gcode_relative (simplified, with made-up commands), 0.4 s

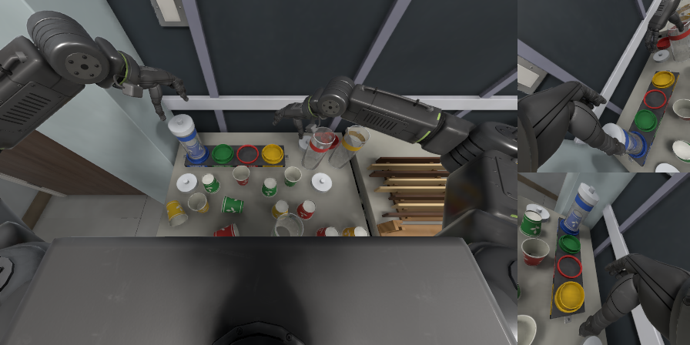R 514 -99 187, 2 0 -100, 61 79 1, 81, tips 13 -13 102, 17 91 103, 3 92 104, -11 92 101, -23 90 85. L 476 220 323, 1 0 -100, -88 48 -1, 72, tips 13 4 104, 18 -78 107, 3 -83 105, -10 -84 102, -24 -84 88. Base. Head 0 63. Camera 117 1 646, 45 0 -89, 0 -100 0

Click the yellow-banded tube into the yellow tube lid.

T1 G91 G1 X0.6 Y-94.5 Z1.0 A0.2 B0.4 C2.2 S80.6
T2 G91 G1 X0.0 Y-0.3 Z0.0 A0.0 B0.0 C0.0 S72.7
